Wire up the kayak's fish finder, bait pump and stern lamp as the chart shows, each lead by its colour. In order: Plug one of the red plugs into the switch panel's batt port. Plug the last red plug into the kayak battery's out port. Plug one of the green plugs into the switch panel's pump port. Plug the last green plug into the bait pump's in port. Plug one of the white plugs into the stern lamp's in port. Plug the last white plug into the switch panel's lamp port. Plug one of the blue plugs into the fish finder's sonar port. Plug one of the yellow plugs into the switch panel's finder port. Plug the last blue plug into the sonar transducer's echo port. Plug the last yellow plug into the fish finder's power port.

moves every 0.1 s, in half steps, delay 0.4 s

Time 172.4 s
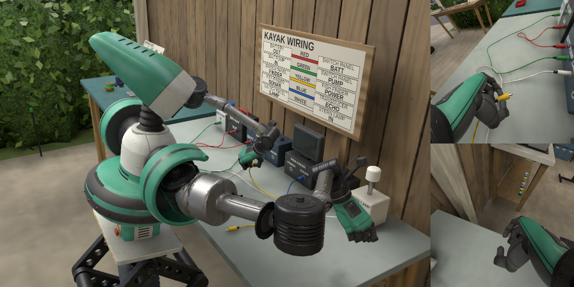C525 R598668470524591534547520414013t517528606i517567607m506543574r490540566l479539560e538607401 L535683600523593528590491458001t518465605i519443607m506455563r490457556l478458551e477603596

L514508545500542498500e457516528
L507506526500524498500e477510515
L504502510
L500502504t502485491i503516489m500499499r500500499
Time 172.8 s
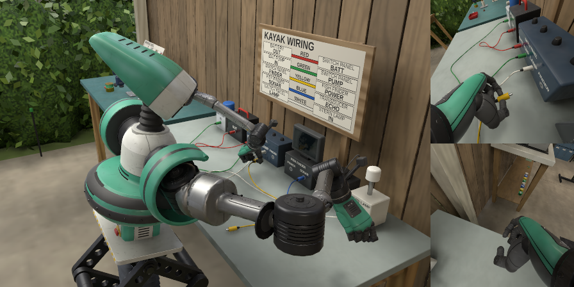C525 R598668470524591534547520414013t517528606i517567607m506543574r490540566l479539560e538607401 L541686614534593513561489422001t518465605i519443607m506455563r490457556l478458551e467603603

Lt501490494i502512492m500499498r500499498l500500499
Lt501494496i501508495
Lt501494496m500501500r500499500
Li498509495m500500501r500500501l500500501
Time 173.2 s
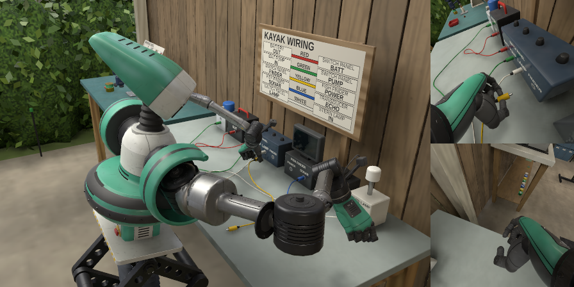C525 R598668470524591534547520414013t517528606i517567607m506543574r490540566l479539560e538607401 L542687619536593507548488413001t518465605i519443607m506455563r490457556l478458551e462605607

hold
hold
hold
L506500504500502500500
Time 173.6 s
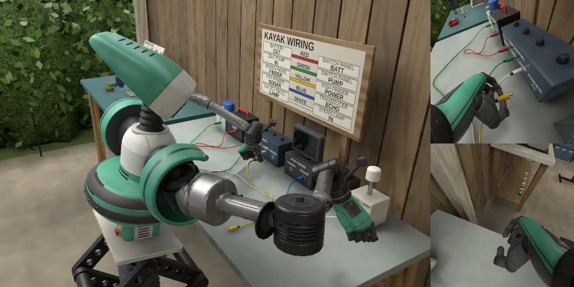C525 R598668470524591534547520414013t517528606i517567607m506543574r490540566l479539560e538607401 L542687619536593507548488413002t518465605i519442607m506455561r490456555l478458550e461605607

L514504507498502502500
L529508515498504504500
L539512520498504504500
L539510520498504504500
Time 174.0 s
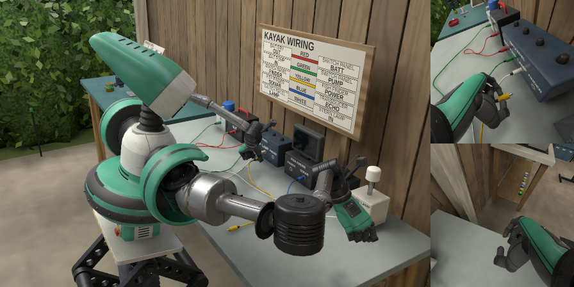C525 R598668470524591534547520414013t517528606i517567607m506543574r490540566l479539560e538607401 L542687619536593507548488413002t519465605i519442607m506454562r490456556l477458551e461605607

L533504518t501491495i502511494l501500500
L525500515t501489494i502513492
L521500511t500493497i501509495
L516500507
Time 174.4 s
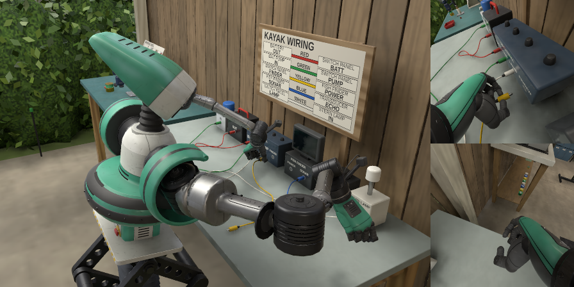C525 R598668470524591534547520414013t517528606i517567607m506543574r490540566l479539560e538607401 L548689622534594505547488412002t519465605i519442607m506454562r490456556l477458551e466607605

L514500505
L514498507500496500500
L516498507500494500500
L520500505500492500500t501492496i501510495
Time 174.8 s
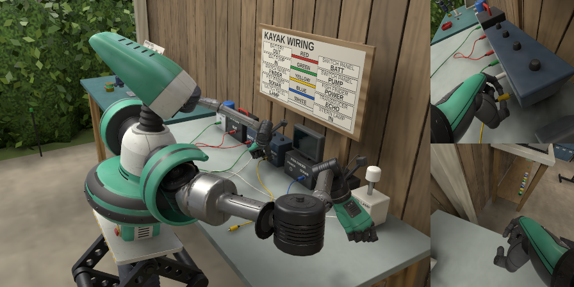C525 R598668470524591534547520414013t517528606i517567607m506543574r490540566l479539560e538607401 L553689625533594504546488412002t519465605i521442607m506454562r490456556l478458551e470609602

L520500507500492500500t502490494i502512493
L520500507t503488493i503514492
L518500507t503486492i503516490
Lt504484491i503517489
